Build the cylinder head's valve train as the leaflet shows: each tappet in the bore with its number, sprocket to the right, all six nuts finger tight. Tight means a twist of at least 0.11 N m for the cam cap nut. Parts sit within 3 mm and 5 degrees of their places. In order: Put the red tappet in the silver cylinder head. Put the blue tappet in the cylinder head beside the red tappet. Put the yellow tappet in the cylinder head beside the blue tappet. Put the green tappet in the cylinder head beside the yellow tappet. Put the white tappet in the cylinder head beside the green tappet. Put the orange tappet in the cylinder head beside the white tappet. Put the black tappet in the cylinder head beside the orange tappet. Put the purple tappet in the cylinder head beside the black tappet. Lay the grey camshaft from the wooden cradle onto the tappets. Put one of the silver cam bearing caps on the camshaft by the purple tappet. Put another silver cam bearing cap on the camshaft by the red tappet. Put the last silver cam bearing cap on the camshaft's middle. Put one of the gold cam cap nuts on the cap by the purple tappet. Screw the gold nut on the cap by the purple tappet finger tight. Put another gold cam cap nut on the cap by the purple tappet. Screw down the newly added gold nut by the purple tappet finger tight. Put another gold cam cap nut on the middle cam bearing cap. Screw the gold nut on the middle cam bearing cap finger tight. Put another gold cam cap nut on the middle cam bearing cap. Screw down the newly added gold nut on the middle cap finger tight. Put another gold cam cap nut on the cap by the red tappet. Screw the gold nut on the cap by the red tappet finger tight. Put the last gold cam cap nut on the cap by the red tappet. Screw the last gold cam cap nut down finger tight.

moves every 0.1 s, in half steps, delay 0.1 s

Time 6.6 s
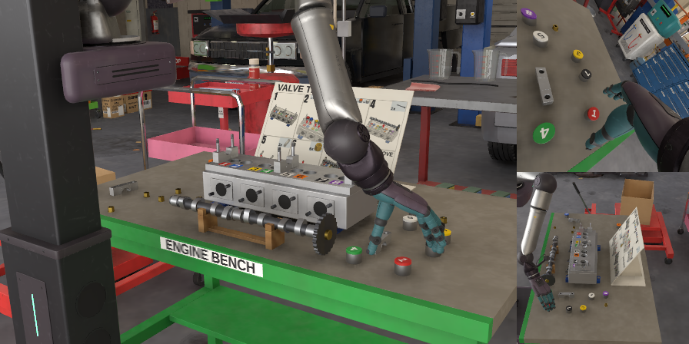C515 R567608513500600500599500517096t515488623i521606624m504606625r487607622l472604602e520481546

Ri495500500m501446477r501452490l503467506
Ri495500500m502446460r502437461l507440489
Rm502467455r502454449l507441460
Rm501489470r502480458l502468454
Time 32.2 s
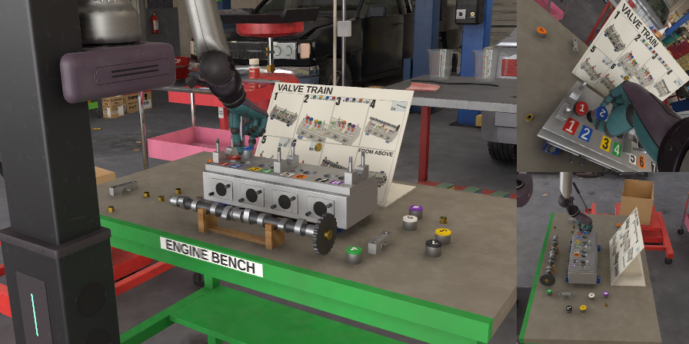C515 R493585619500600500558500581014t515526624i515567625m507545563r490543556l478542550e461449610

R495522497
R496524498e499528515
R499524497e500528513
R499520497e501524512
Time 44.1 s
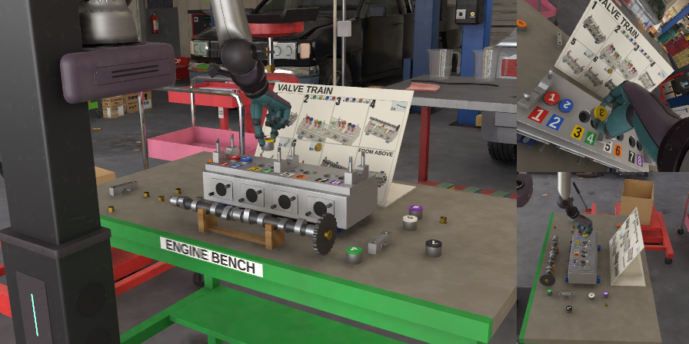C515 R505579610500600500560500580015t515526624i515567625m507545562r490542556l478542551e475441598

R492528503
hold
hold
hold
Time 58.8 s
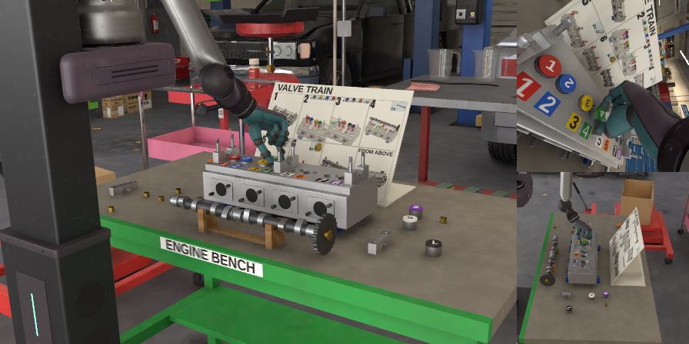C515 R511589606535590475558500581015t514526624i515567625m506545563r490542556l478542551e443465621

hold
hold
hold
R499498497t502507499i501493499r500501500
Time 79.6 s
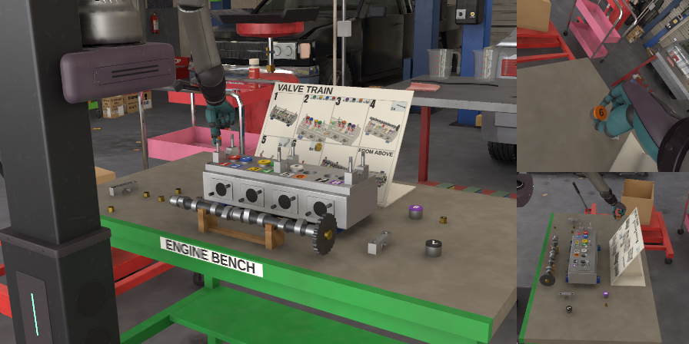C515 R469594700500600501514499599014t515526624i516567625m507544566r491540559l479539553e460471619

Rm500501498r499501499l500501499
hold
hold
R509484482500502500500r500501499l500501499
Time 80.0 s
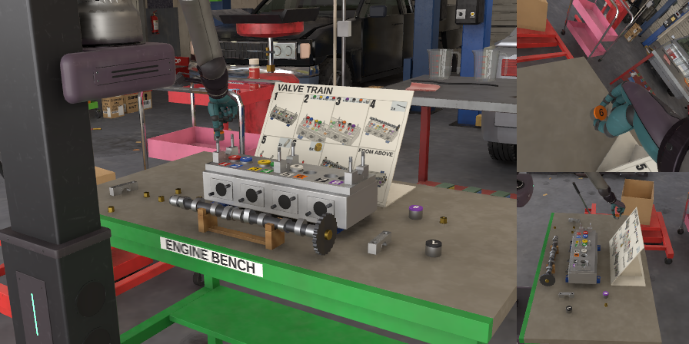C515 R471591697500600500516500599014t515526624i516567625m507545563r490541557l479540552e460467618

R518470464500504500500
R528456447500506500500e489444486
R536446431500508500500i501489497r500501499l500501499
R549436410500512500500
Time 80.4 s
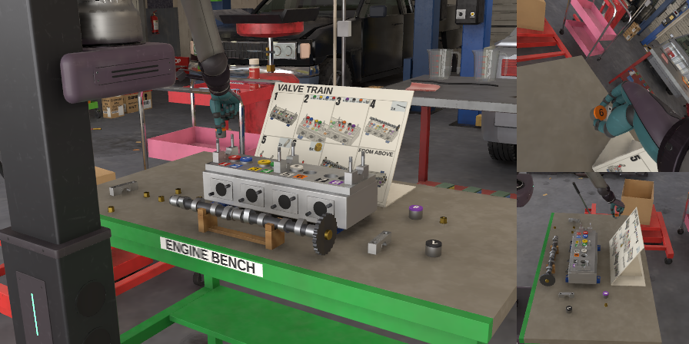C515 R473587693500600500518500598015t515526624i516567625m507545563r490542556l478541551e459462617

R561428390500514500500
R571428374498516499500
R575432366497518501500
R577440362497518501500
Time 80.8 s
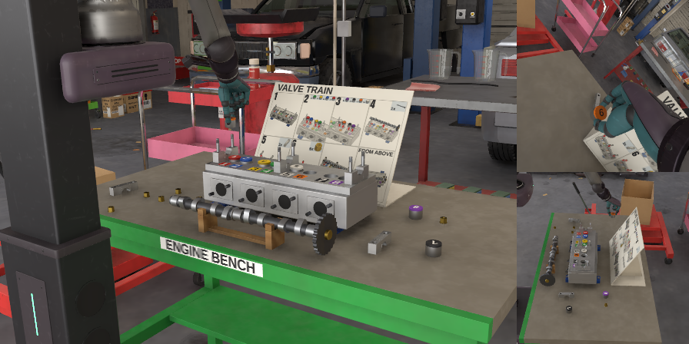C515 R482576677500600501525499597015t515526624i515567625m507545563r490543556l478542551e457448611

R578446360499518502500
R579452358500518500500e532442440
R580458357500518500500e534450441
R581466355500518500500e538458441
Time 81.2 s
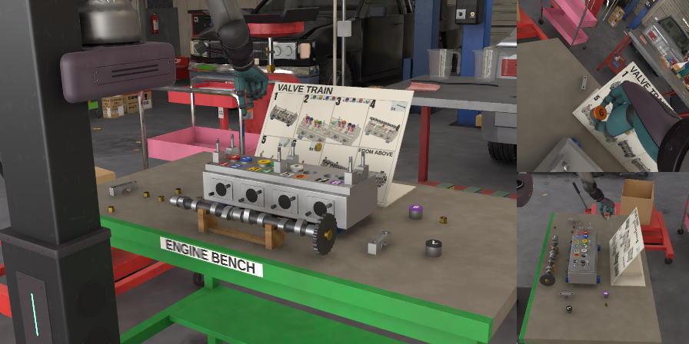C515 R495567654500600500535500594015t515526624i515567625m507545563r490543556l478542551e461436601

R582474353499518502500e547466441
R582484353499518502500e553476443
R582492353500518500500
R582506353500516500500
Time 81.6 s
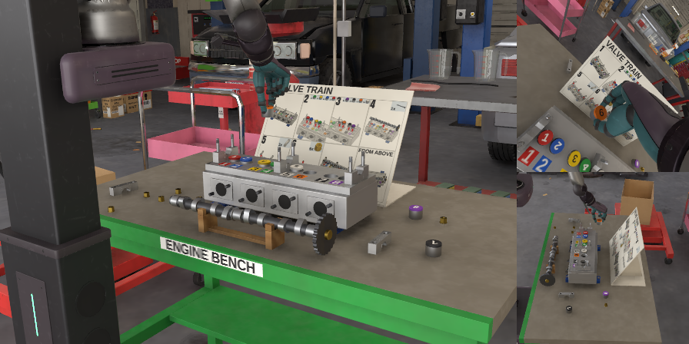C515 R508562631500600500544500590015t515526624i515567625m507545563r490543556l478542551e468429592

R581520355500516500500
R577544362498514499500
R570566372498514499500
R555586398500512500500
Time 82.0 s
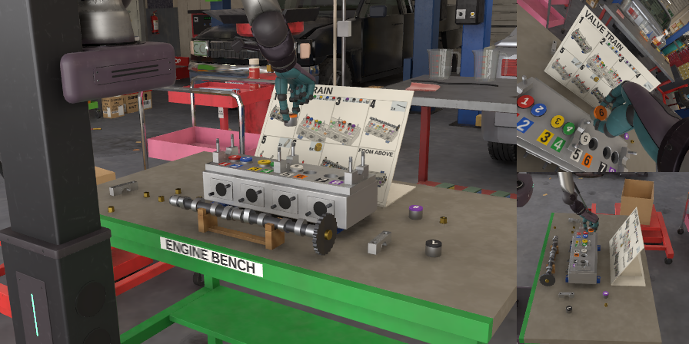C515 R522565607500600500552500585015t515526624i515567625m507545563r490543556l478542551e480431585

R539594426500510500500
R522584455
R511564478500504500500
R503538490
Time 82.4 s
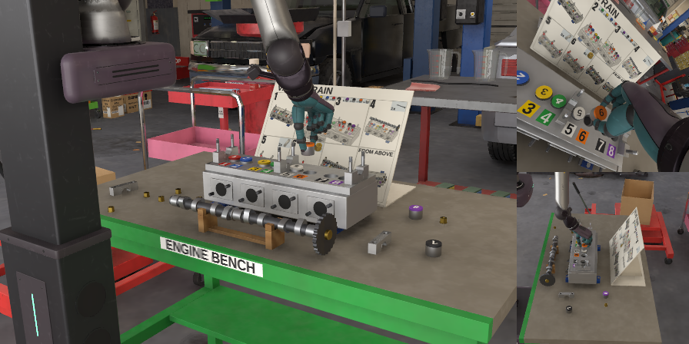C515 R530579593500600500557500582015t515526624i515567625m507545563r490543556l478542551e493445585

R499518497
hold
hold
hold
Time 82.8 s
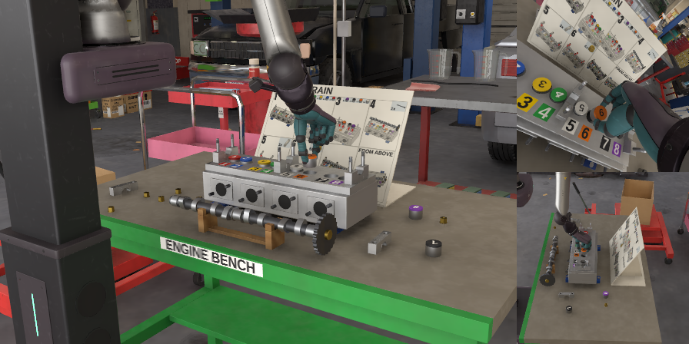C515 R530584592500600500558500582015t515526624i515567625m507545563r490543556l478542551e496450585

hold
hold
hold
R497500501
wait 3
R499506497
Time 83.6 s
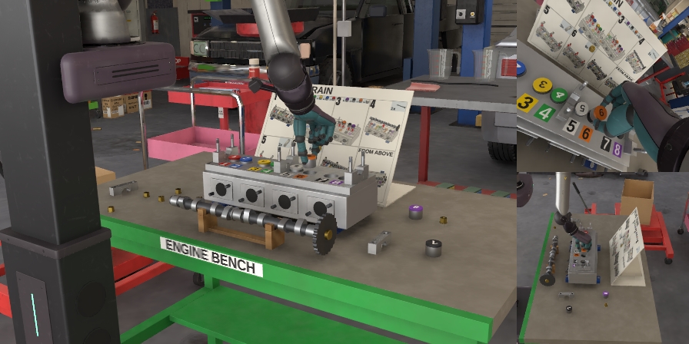C515 R530585592500600500558500582015t515526624i515567625m507545563r490543556l478542551e495450586

R500514496
R500522496
R500524496
R501522498
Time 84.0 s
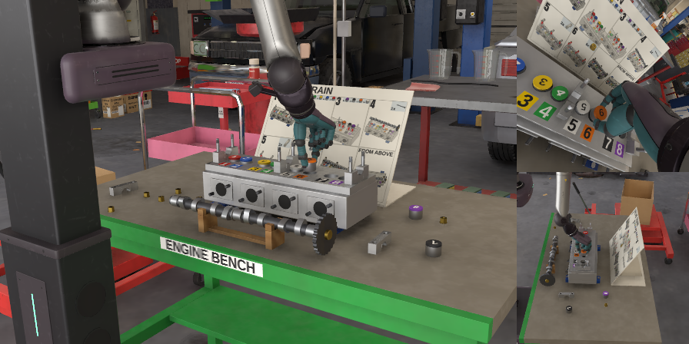C515 R530587592500600500558500582015t515526624i515567625m507545563r490543556l478542551e496452586

R499520497
R498512499e502520510
R498506499
hold
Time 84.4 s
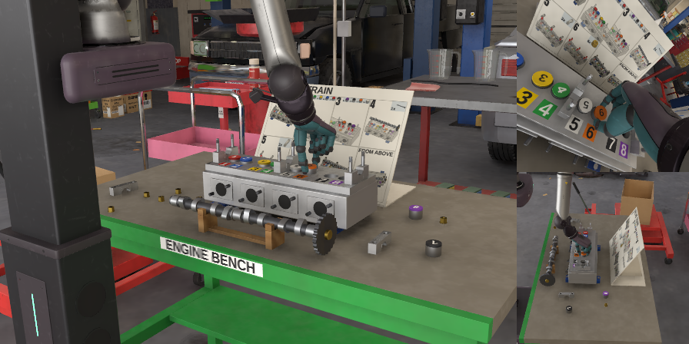C515 R530590592500600500558500582015t515526624i515567625m507545563r490543556l478542551e498456587

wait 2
Rt501506499i501495499
Rt500499500i500499500
Rt500498500i500502500
Rt500496500i500504500
R499498497t500490500i500511500m500499503r500499502l500499501
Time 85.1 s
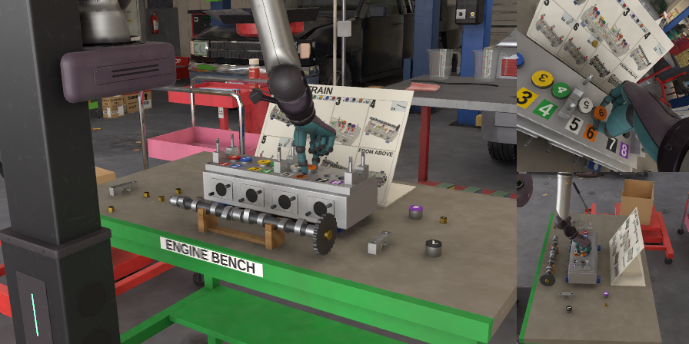C515 R530590592500600500558500582017t515524624i515567625m507545563r490543556l478542551e497456588

Rt500484500i500518500m500500506r500498506l501498505
Rt500487500i500514500m500500506r500499505l500498504
R498498499m500500506r500499503l501498504
Rm500499505r500500502l500499504
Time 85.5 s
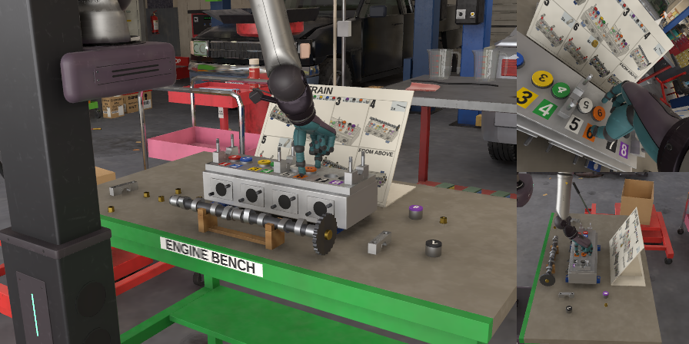C515 R530590592500600500558500582038t515511624i515584625m507544568r490541560l478540554e497456588

R498496499m500499504r500500502
R498480499r500500502l500501503
R499458497500502500500m500500502r500500502l501500502
R504424493500508500500r500500502
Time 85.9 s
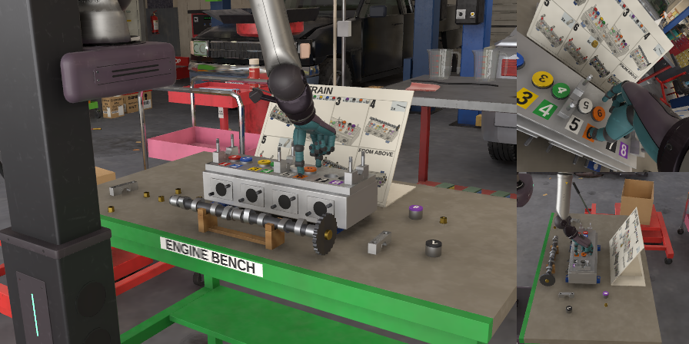C515 R530590592500600500558500582041t515508624i515585625m507543573r490541563l478539558e497455588

R512398486500514500500r500500502
R530390466500518500500r500500502
R553404443500524500500
R577440416500528500500
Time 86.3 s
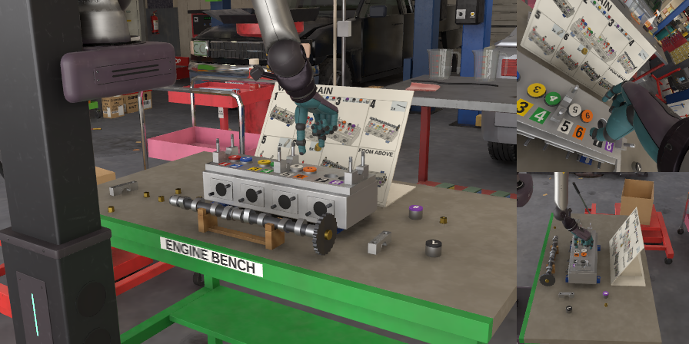C515 R532575590500600500563500578041t515508624i515585625m507543575r490541565l479539559e492442583

R595478398500534500500e533498447
R607516388500538500500
R607542388500540500500
R604560389500540500500
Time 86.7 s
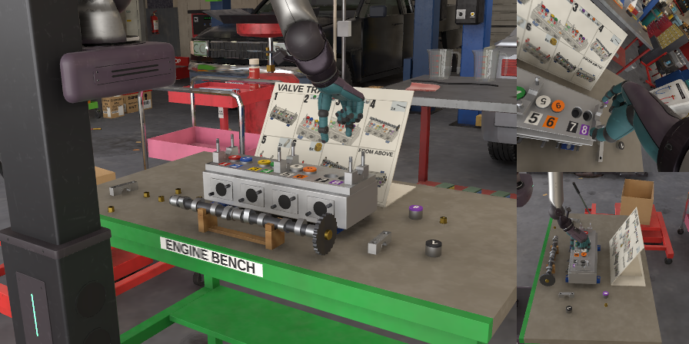C515 R546569575500600500576500565041t515508624i515585625m507543575r490541566l479539559e496438573

R599570390500542500500
R597580394498542499500
R595586398499542497500
R592592400499538497500e557608457
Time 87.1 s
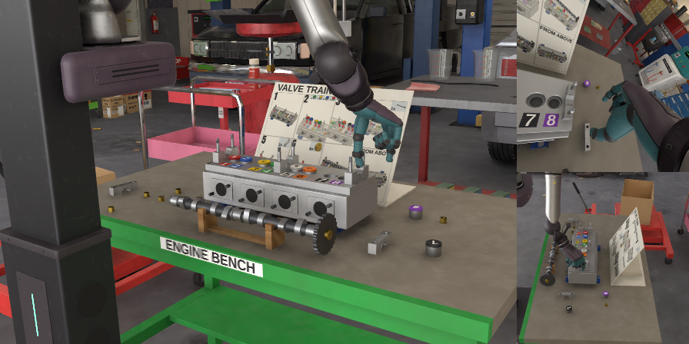C515 R564580557499600500589501546041t515508624i515585625m507543575r490541566l479539559e507451565

R587596405501536498500e551610451
R581596413501532498500
R571592424499528497500
R553578443499520497500
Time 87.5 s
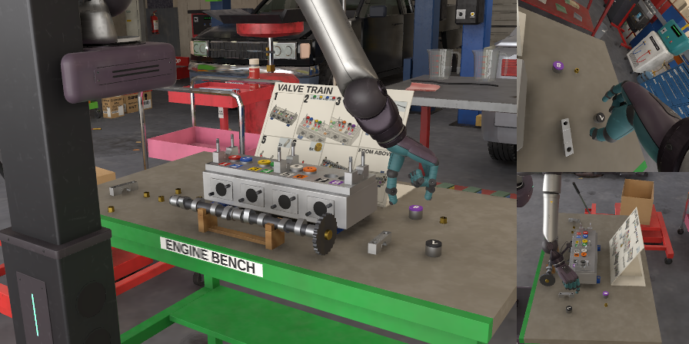C515 R579596541499600501596501526041t515508624i515585625m507543575r490541566l479539559e517468557

R533558465499514497500
R515534483
R506516492
hold
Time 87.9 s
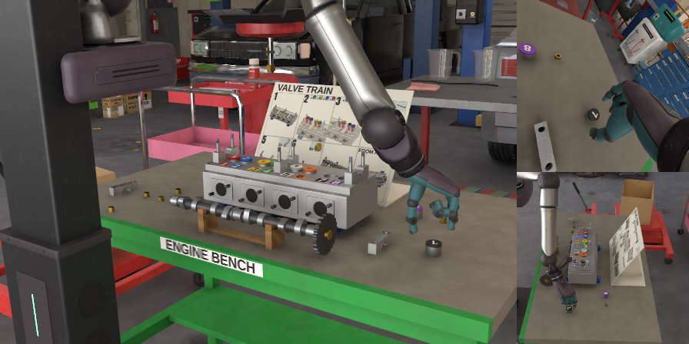C515 R586607534500600500599500517041t515508624i515585625m507543575r490541566l479539559e520481551

hold
R498500499500500500500
hold
hold
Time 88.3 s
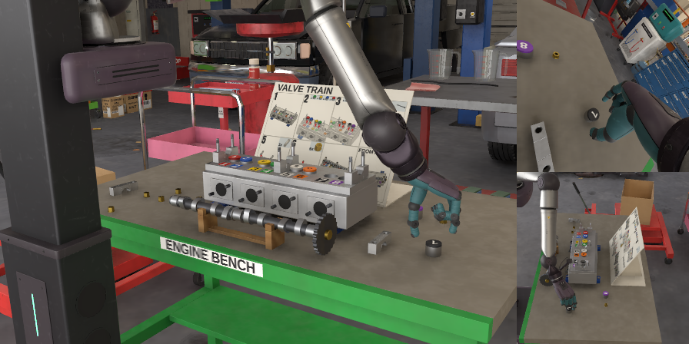C515 R587608533500600500599500516041t515508624i515585625m507543575r490541566l479539559e520482550

hold
R499512502t500505500i500495500
R501526503
R501536503i500495500
R501534503t500503500i500495500
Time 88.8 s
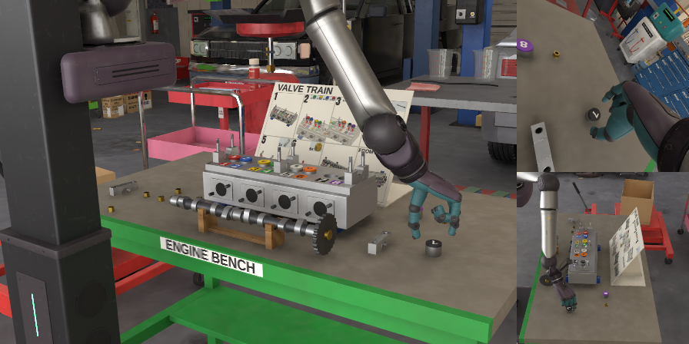C515 R587610534500600500599500516036t515511624i515582625m507543575r490541566l479539559e520484550

R497526501t500503500
R497514501t500503500
Rt500501500i500498500
Rt500505499i500493499m500500498r500500499l500500499
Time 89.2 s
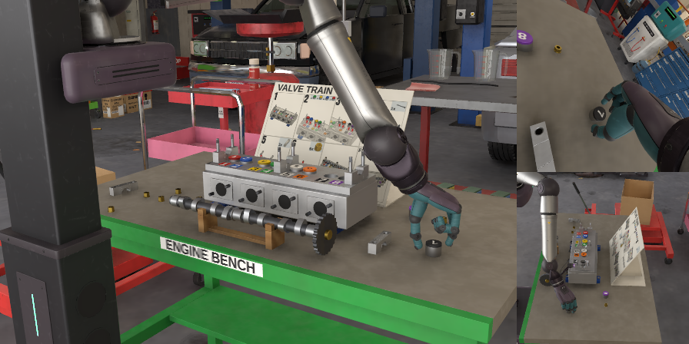C515 R587615534500600500599500516030t515515624i515577625m507543575r490541566l479539559e520488549

Rt500502500i500497500m500500499r500499500l500501500
Ri500501500l500500501
Rm500500501r500500501l500500501
Ri500503500
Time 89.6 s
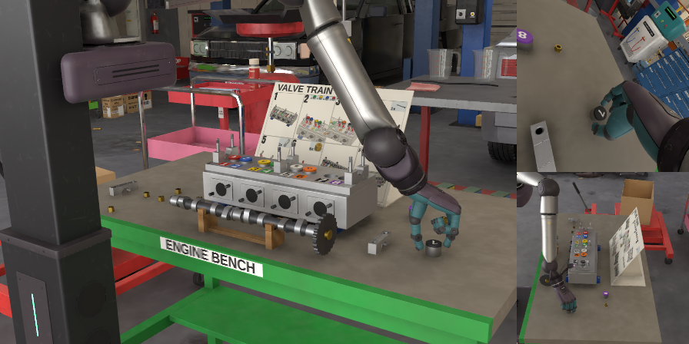C515 R587615534500600500599500516027t515517624i515574625m507543573r490540566l479539560e520489550

hold
hold
R497498501
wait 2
Rt500512500i500489500
R498500499
Rt500502500i500499500
Rt501506499i501495499m500500499r500500499l500500499
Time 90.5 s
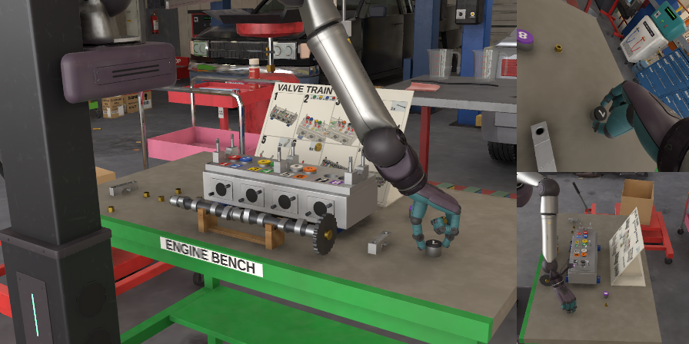C515 R587615534500600500599500516016t515525625i515569625m507543574r490540566l479539560e520489550

Rt501510498i501491498m500500497r500500497l501500497
Rt501512498i501488498
Rm500500497r500500497
Rt501511497i501489497m500500497r500500497l501500497
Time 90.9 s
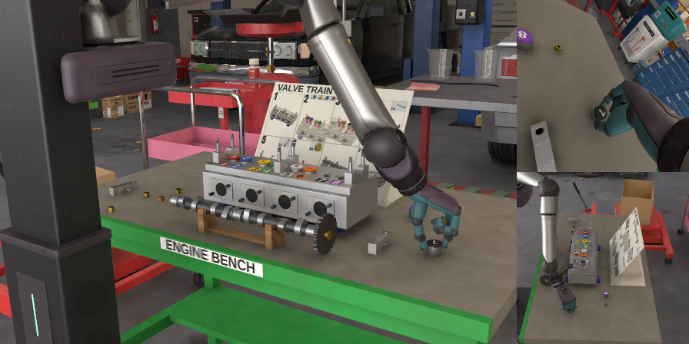C515 R587615534500600500599500516014t515527624i515568625m507543572r490540564l479539558e520489550

Rm500500497
R497496501m500500497r500500497
R497480501m500500497r499500497l500500498
R495460502500498500500
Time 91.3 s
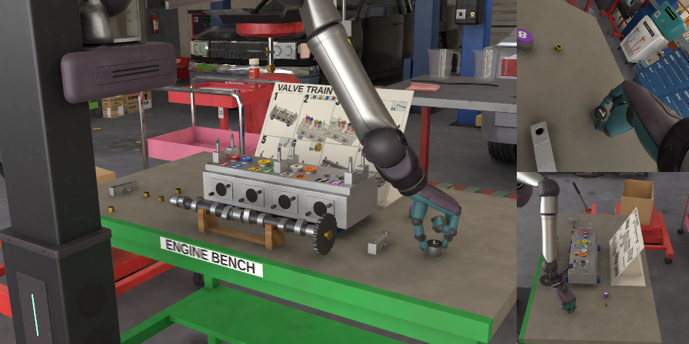C515 R587615534500600500599500516014t515527624i515567625m507543568r491540561l480539555e520489550

R488432510500492500500t500511498m500500497r500501497l500500498
R479410521500486500500e489416522
R463388538500478500500i502490498m500500497r500501498l500501498
R451382549500474500500
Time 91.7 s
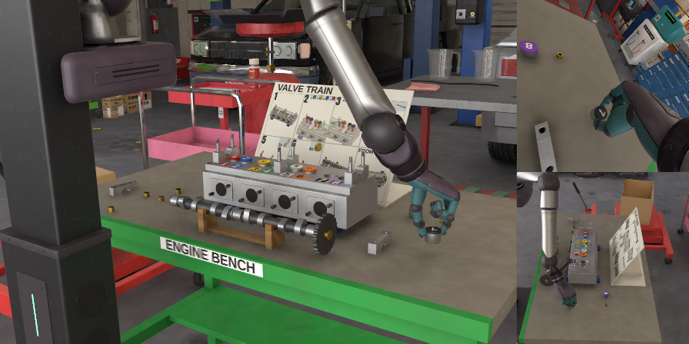C515 R586606535500600500598500520014t515527624i515567625m507544565r491541558l479539553e520480551

R457412541500480500500
R472452524m500502499r499502499l500501499
hold
hold
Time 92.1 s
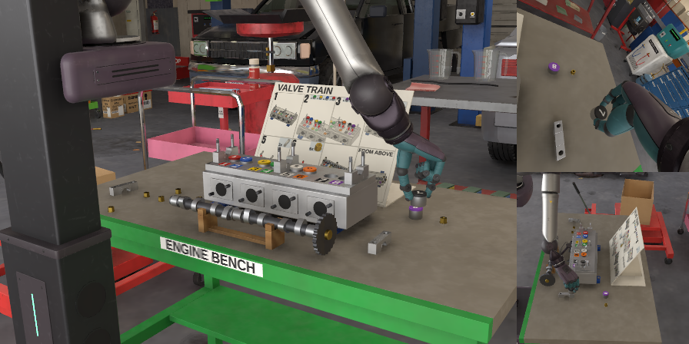C515 R580591542501600500595499531014t515527624i516568625m507544563r490541556l479540551e516465556

hold
hold
R488482512500494500500
R478466522500488500500
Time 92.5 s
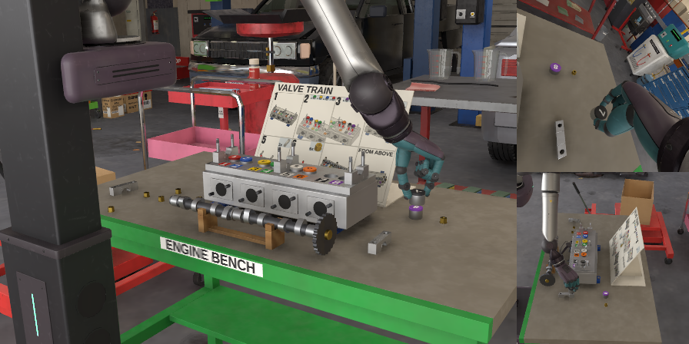C515 R580591542500600500595500531014t515527624i516568625m507545562r490543556l478541551e516465556

R466448537500482500500
R455438547500478500500
R439424564500472500500
R425414579502466501500
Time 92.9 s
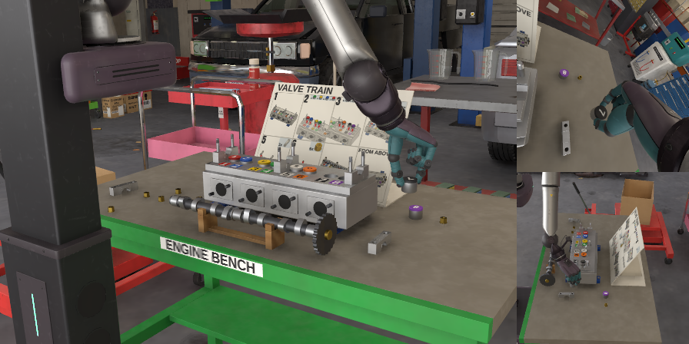C515 R575584547500600500592500539014t515527624i516568625m507545562r490543556l478541551e513458558

R411412594502460501500
R403418601502458501500
R398438608499458502500
R397460610499460502500
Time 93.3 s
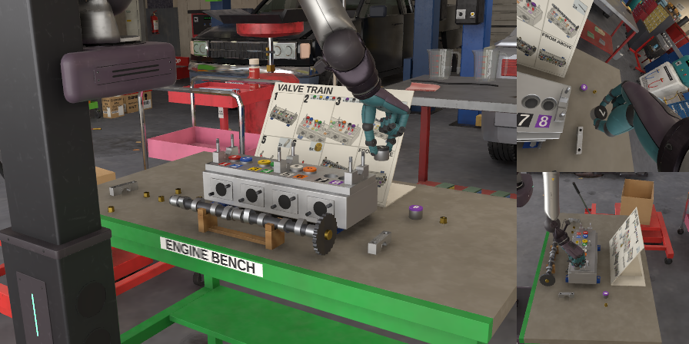C515 R563571561501600500582499557014t515527624i516568625m507545562r490543556l478541551e503443563

R402500603499462502500e462482550
R416538588502466501500
R437574565502472501500
R459590542502478501500
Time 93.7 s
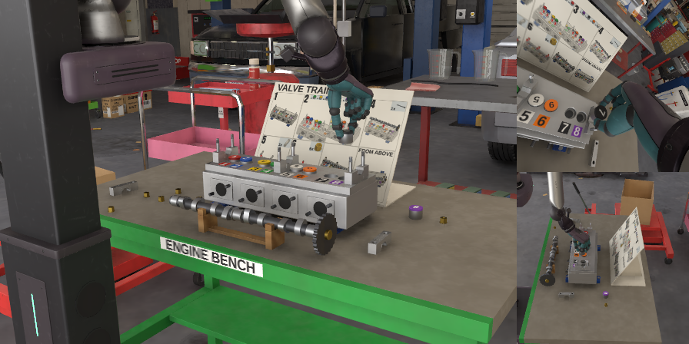C515 R547568579500600500568500574014t515527624i516568625m507545562r490543556l478541551e496437571

R477582520500484500500
R489562508500488500500
R495538502
hold
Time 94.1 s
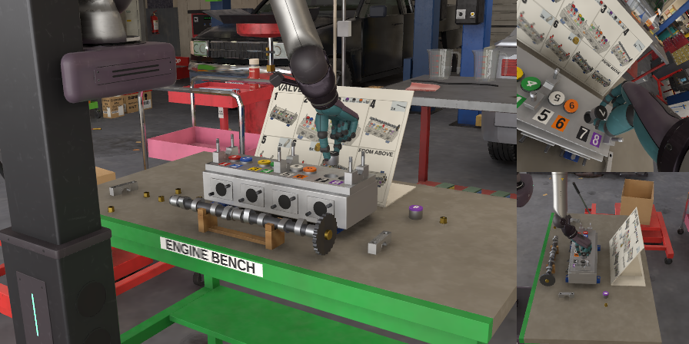C515 R542582584500600500559500581014t515527624i516568625m507545562r490543556l478541551e501448576

R498506499
hold
hold
hold
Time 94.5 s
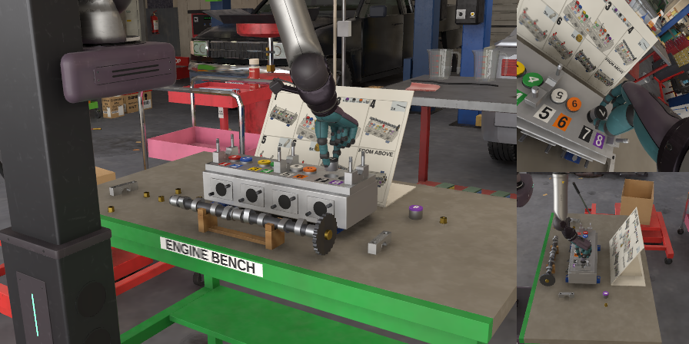C515 R541584584500600500558500581014t515527624i516568625m507545562r490543556l478541551e502451576

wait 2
R497506496
R496514494
R496522494
R497524496
R496524498t502510497l500501500
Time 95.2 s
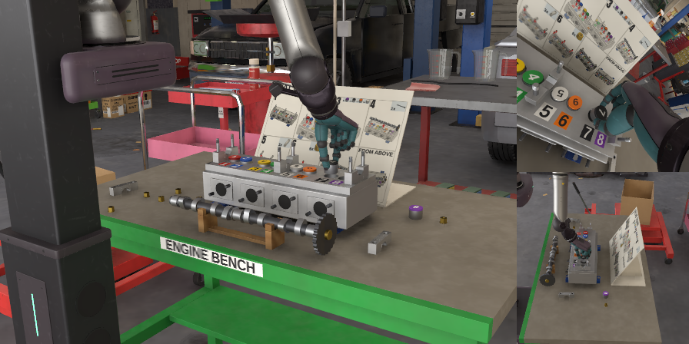C515 R541586584500600500558500581014t515527624i516568625m507545562r490543556l478541551e503452576

R498520499
R498512499
R498506499
hold
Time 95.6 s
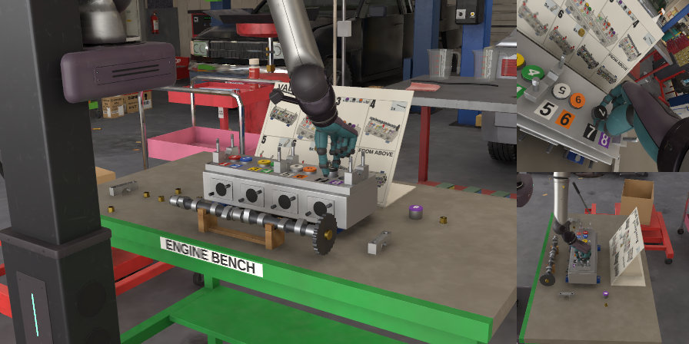C515 R541590584500600500558500581014t516527624i516568625m507545562r490543556l478542551e504456577

hold
hold
Rt500505499i500494499
R498496499t500501500i500500501
Rt500498500i500502500
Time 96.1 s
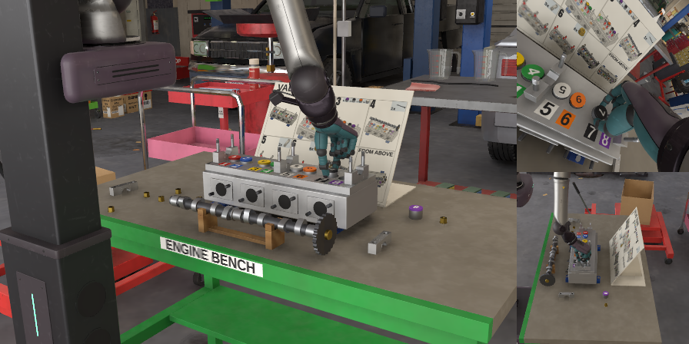C515 R541590584500600500558500581014t516527624i516568625m507545562r490543556l478542551e505456577

Rt500496500i501504500
Rt500488500i500510499m500499503r500499502l500499501
Rt500482500i500516499m500499506r501497503l501497503
Rt500485500i500512500r500498506l500499504
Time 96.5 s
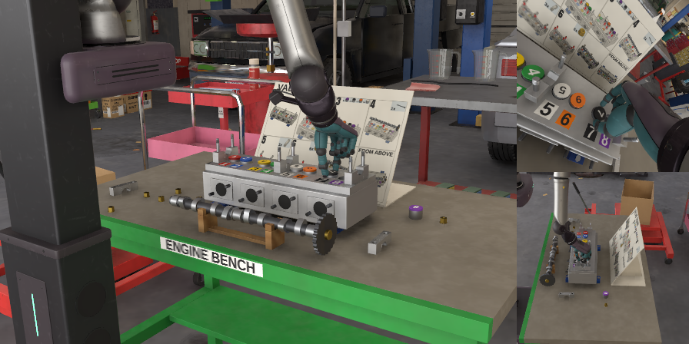C515 R541590584500600500558500581021t515523624i516573626m507545563r490542556l478542551e504456577

Ri500507500m499500506r500499504l501498504
Rm499500505r500500503l501499505
R499498497m500499505r500500502l501499504
R499484497r500500502l500500503
